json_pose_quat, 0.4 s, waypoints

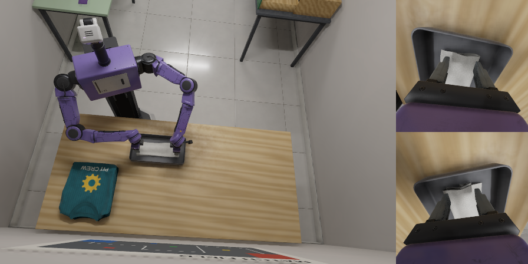R 434 28 857, 0 0 -100, -92 40 0, 58. L 540 275 857, 0 0 -100, 92 -39 0, 58. Base. Camera 1019 89 2479, -32 21 -92, 35 93 10
{"right": {"position": [0.434, 0.028, 0.857], "rotation": [0.002, -0.550, 0.835, 0.001], "gripper": 0.058}, "left": {"position": [0.540, 0.275, 0.857], "rotation": [0.001, 0.834, 0.551, 0.001], "gripper": 0.058}, "base": [0.000, 0.000, 0.000]}

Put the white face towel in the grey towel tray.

{"right": {"position": [0.435, 0.028, 0.883], "rotation": [0.000, -0.549, 0.836, 0.000]}, "left": {"position": [0.540, 0.274, 0.884], "rotation": [0.000, 0.835, 0.551, 0.001]}}
